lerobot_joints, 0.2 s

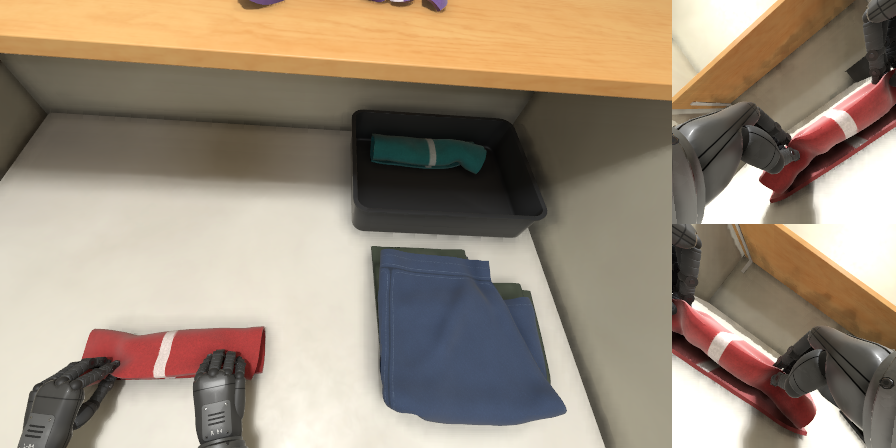R joints -1 16 -44 88 -86 -29 108, 480 -31 50, 67 22 -71, 71 9 70, 3, tips 13 28 104, 18 43 106, 3 43 108, -12 40 103, -24 40 92. L joints -18 -7 -4 94 -26 7 23, 468 121 48, 70 -12 -70, -71 -1 -70, 1, tips 16 -27 104, 18 -41 105, 3 -40 106, -10 -38 103, -23 -40 92. Torso joints 841. Base. Camera 410 -182 590, 52 -5 -85, 2 -100 7
{"right_j1.pos": -0.8, "right_j2.pos": 15.7, "right_j3.pos": -43.7, "right_j4.pos": 88.2, "right_j5.pos": -86.3, "right_j6.pos": -28.6, "right_j7.pos": 108.2, "right_grip.pos": 3, "right_thumb_x.pos": 12.5, "right_thumb_y.pos": 27.8, "right_thumb_z.pos": 103.7, "right_index_x.pos": 18.5, "right_index_y.pos": 43.5, "right_index_z.pos": 105.9, "right_middle_x.pos": 2.6, "right_middle_y.pos": 42.7, "right_middle_z.pos": 108.0, "right_ring_x.pos": -11.5, "right_ring_y.pos": 40.3, "right_ring_z.pos": 102.8, "right_little_x.pos": -23.6, "right_little_y.pos": 39.9, "right_little_z.pos": 92.2, "left_j1.pos": -18.4, "left_j2.pos": -6.7, "left_j3.pos": -3.5, "left_j4.pos": 93.8, "left_j5.pos": -25.6, "left_j6.pos": 6.6, "left_j7.pos": 22.6, "left_grip.pos": 2, "left_thumb_x.pos": 16.0, "left_thumb_y.pos": -26.8, "left_thumb_z.pos": 103.8, "left_index_x.pos": 18.1, "left_index_y.pos": -41.4, "left_index_z.pos": 105.3, "left_middle_x.pos": 2.7, "left_middle_y.pos": -40.2, "left_middle_z.pos": 106.3, "left_ring_x.pos": -10.5, "left_ring_y.pos": -38.4, "left_ring_z.pos": 102.6, "left_little_x.pos": -22.7, "left_little_y.pos": -40.1, "left_little_z.pos": 92.1, "t1.pos": 841.1, "forward.pos": 0.0, "left.pos": 0.0, "turn_left.pos": 0.0}

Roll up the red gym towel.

{"right_j1.pos": -2.1, "right_j2.pos": 15.7, "right_j3.pos": -43.0, "right_j4.pos": 89.1, "right_j5.pos": -81.0, "right_j6.pos": -27.3, "right_j7.pos": 102.5, "right_grip.pos": 0, "right_thumb_x.pos": 18.8, "right_thumb_y.pos": 67.7, "right_thumb_z.pos": 79.4, "right_index_x.pos": 14.4, "right_index_y.pos": 16.7, "right_index_z.pos": 91.0, "right_middle_x.pos": 5.1, "right_middle_y.pos": 25.6, "right_middle_z.pos": 97.5, "right_ring_x.pos": -10.9, "right_ring_y.pos": 38.2, "right_ring_z.pos": 101.8, "right_little_x.pos": -23.5, "right_little_y.pos": 40.4, "right_little_z.pos": 92.1, "left_j1.pos": -19.5, "left_j2.pos": -5.8, "left_j3.pos": -4.6, "left_j4.pos": 95.0, "left_j5.pos": -25.2, "left_j6.pos": 3.4, "left_j7.pos": 23.3, "left_grip.pos": 0, "left_thumb_x.pos": 18.9, "left_thumb_y.pos": -65.7, "left_thumb_z.pos": 80.2, "left_index_x.pos": 13.8, "left_index_y.pos": -16.2, "left_index_z.pos": 89.9, "left_middle_x.pos": 4.8, "left_middle_y.pos": -26.4, "left_middle_z.pos": 97.2, "left_ring_x.pos": -10.5, "left_ring_y.pos": -38.5, "left_ring_z.pos": 102.4, "left_little_x.pos": -23.1, "left_little_y.pos": -40.5, "left_little_z.pos": 92.1, "t1.pos": 841.1, "forward.pos": 0.0, "left.pos": 0.0, "turn_left.pos": 0.0}
